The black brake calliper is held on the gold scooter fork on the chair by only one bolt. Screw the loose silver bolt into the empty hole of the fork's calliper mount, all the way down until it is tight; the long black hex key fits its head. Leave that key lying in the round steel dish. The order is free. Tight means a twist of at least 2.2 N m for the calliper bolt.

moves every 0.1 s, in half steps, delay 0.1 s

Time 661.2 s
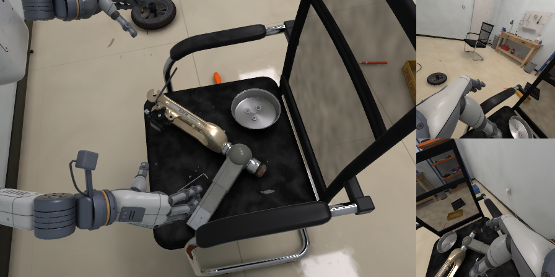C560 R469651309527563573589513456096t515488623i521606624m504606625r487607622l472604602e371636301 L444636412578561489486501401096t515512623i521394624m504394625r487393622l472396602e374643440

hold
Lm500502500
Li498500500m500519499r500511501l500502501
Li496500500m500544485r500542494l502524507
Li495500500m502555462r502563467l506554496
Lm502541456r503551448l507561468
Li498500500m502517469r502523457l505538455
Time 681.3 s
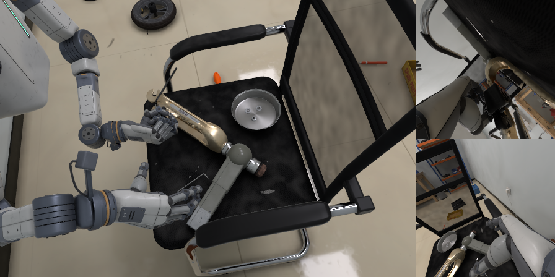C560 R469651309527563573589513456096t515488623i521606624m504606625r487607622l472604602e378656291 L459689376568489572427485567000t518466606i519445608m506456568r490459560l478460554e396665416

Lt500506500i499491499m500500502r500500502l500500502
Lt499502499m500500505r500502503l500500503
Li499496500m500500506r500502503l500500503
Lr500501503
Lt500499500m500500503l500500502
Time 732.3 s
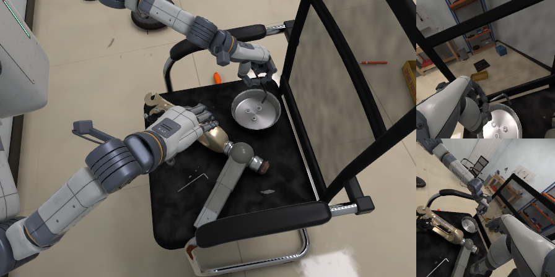C560 R476644329515597521555474579090t515494624i521599625m504599625r488600621l472600605e405636275 L521680392524594477406516469000t518463606i519448608m506455564r490458558l478459552e430631432

R500548500e498544500 L500548502t501496499e502540498
R500546500e498544500 L500546500e500542498
R500544500e500542500 L500542498e500542498
R502540500e500540500 L500538500e500540498
R500536500e500538500 L500538500e500536500
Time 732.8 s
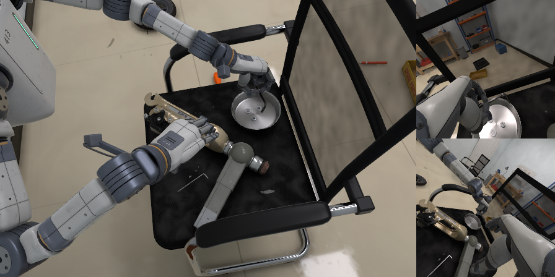C560 R476657329515597521555474579090t515494624i521599625m504599625r488600621l472600605e405649276 L521693392524594477406516469000t518463606i519448608m506455564r490458558l478459552e430643431

R500536500e500538500 L500538500e502536500
R500536500e500536498 L500534500e502536500
R500530500e504534497 L500530502e502536502
R500518500e506524497 L500516500e503526504
L500504500
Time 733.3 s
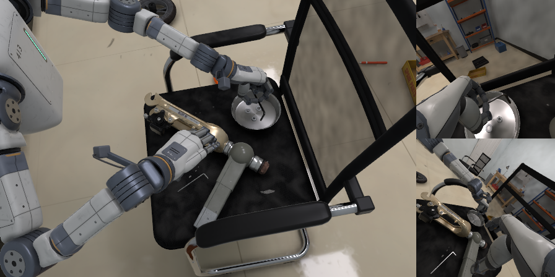C560 R476665329515597521555474579090t515494624i521599625m504599625r488600621l472600605e405657276 L521702392524594477406516469000t518463606i519448608m506455564r490458558l478459552e430651432

R500500500
hold
hold
L500504500
L500518500
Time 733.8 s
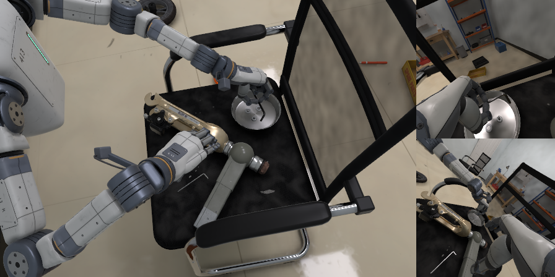C560 R477666329515597521555474579090t515494624i521599625m504599625r488600621l472600605e405658275 L521702392524594477406516469000t518463606i519448608m506455564r490458558l478459552e430653432

L502532502
L502534502
L502528502
L500526500
L500522500
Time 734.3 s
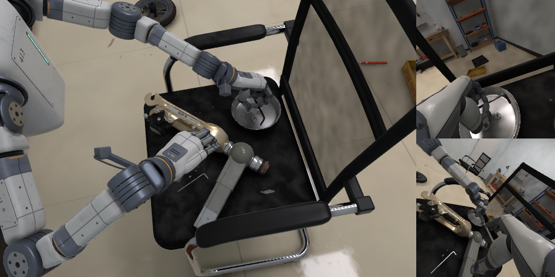C560 R477666329515597521555474579090t515494624i521599625m504599625r488600621l472600605e405658275 L522709392524594477406516470000t518463606i519448608m506455564r490458558l478459552e429655429

L500516500
L500512498
L500512500e503494495
L500510500e506492497
L500508502
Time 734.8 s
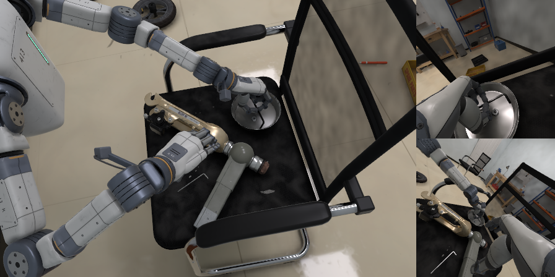C560 R477666329515597521555474579090t515494624i521599625m504599625r488600621l472600605e405658275 L521714392524594477406516470000t518463606i519448608m506455564r490458558l478459552e429656427

L500508500
hold
L500504498
hold
hold
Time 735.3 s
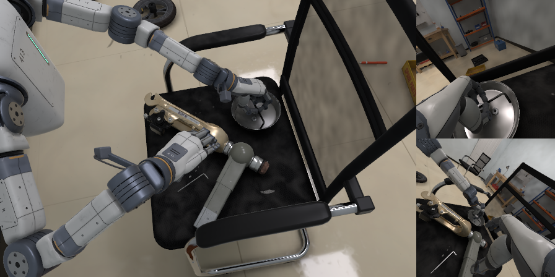C560 R477666329515597521555474579090t515494624i521599625m504599625r488600621l472600605e405658275 L522715392524594477406516470000t518462606i519448608m506455564r490458558l478459552e429655426

L498508498
L498512498
L498512498
L498512498500500502500
hold
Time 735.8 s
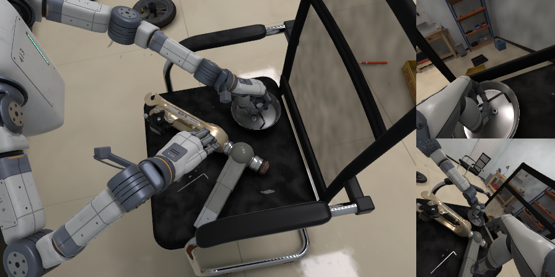C560 R476666329515597521555474579090t515494624i521599625m504599625r488600621l472600605e405658275 L522716392524594477406517470000t518461605i519447608m506455564r490458558l478459552e429656426

hold
Lt500499499i500504498
Lt500499500i500501500
Lt500501500i500499500
Lt500504501i500497500
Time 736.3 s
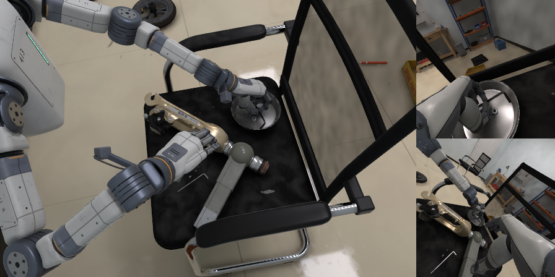C560 R476666329515597521555474579090t515494624i521599625m504599625r488600621l472600605e405658275 L522716392524594477406516470000t518461605i519446608m506455564r490458558l478459552e429655425

Lt500506501i500496500
L498504500t500508503i499492500m500501504r500502503l501502502
Lt500504501i499492500m500500506r501502504l501502503
Lt499502500i499494499m500500506r501502504l501502503
Li499500499m500500506r500502503l500500505
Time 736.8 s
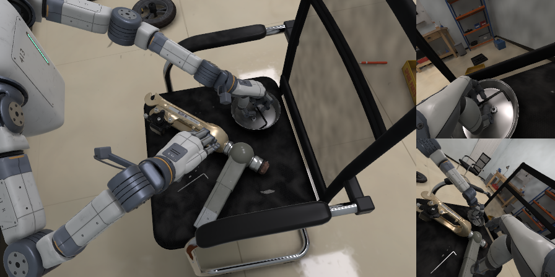C560 R477666329515597521555474579090t515494624i521599625m504599625r488600621l472600605e405658275 L521717392523595477406516470007t518469607i518437608m506456568r490459560l479461554e429656425

Li500502500r500500502l500500503
Lr500500502l500500503
Lm500500501r500500502
Lm500500501r500500502
L500498500
L502486500r500499501
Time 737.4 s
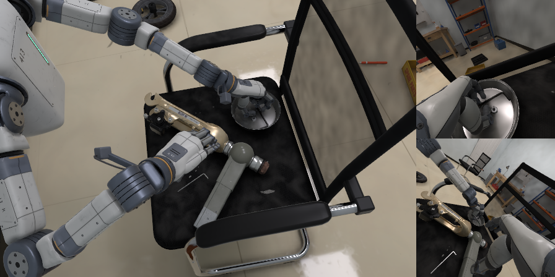C560 R477666329515597521555474579090t515494624i521599625m504599625r488600621l472600605e405658275 L521717392523595477406516470007t517469606i518437608m506456574r490461565l479461559e429656425

L502472500
L500466500e507482521
L498466500
L496462501
L494456501
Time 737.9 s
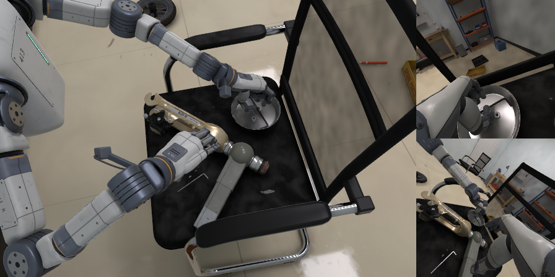C560 R477666329515597521555474579090t515494624i521599625m504599625r488600621l472600605e405658275 L521709392523595477406516469007t517469606i518437608m506456574r490460566l479461559e430653429

L490442503
L484430504
L477420505e500468546
L471412506e500462546
L465412507e496464545
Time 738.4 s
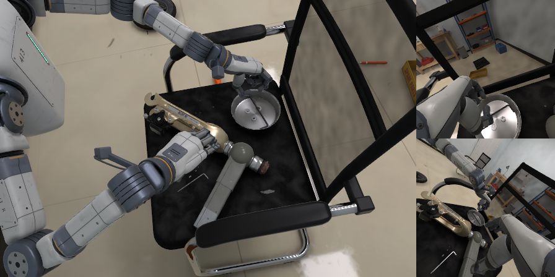C560 R477666329515597521555474579090t515494624i521599625m504599625r488600621l472600605e405658275 L516688393524594477406516469007t517469606i518437608m506456574r490460566l479461559e431645442

L459414508e494466543
L451422511e492468542
L445422512
L439426513
L435428513
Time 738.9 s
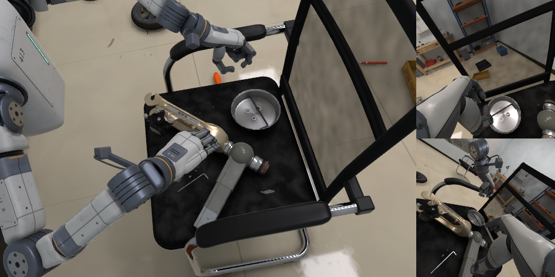C560 R477666329515597521555474579090t515494624i521599625m504599625r488600621l472600605e405658275 L504668396524594477406516469007t517469606i518437608m506456574r490460566l479461559e429638451

L434430515
L437434513
L461460508500502500500e491474519
L488488502e497488506
L500500500
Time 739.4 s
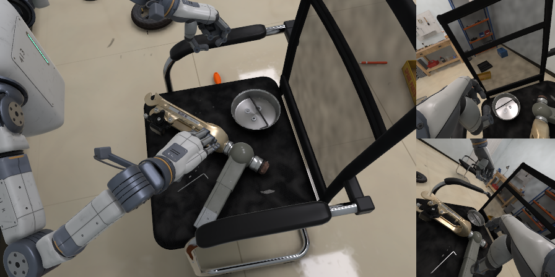C560 R477666329515597521555474579090t515494624i521599625m504599625r488600621l472600605e405658275 L489653399524594477406517469007t517469606i518437608m506456574r490460566l479461559e425631460

L502500500500500502500
hold
hold
hold
hold
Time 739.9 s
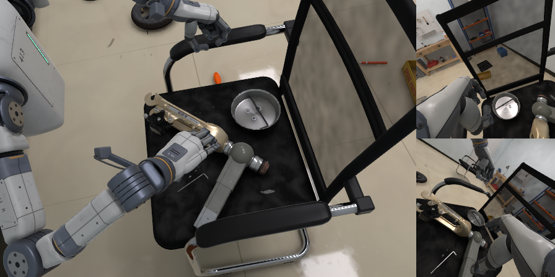C560 R477666329515597521555474579090t515494624i521599625m504599625r488600621l472600605e405658275 L490653399523595477406516469007t517469606i518437608m506456574r490460566l479461559e425631460

hold
hold
hold
hold
hold
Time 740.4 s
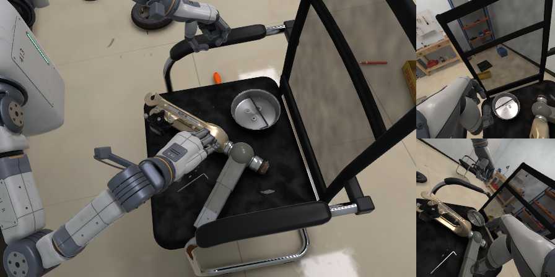C560 R477666329515597521555474579090t515494624i521599625m504599625r488600621l472600605e405658275 L490653399523595477406516469007t517469606i518437608m506456574r490460566l479461559e425631460

done
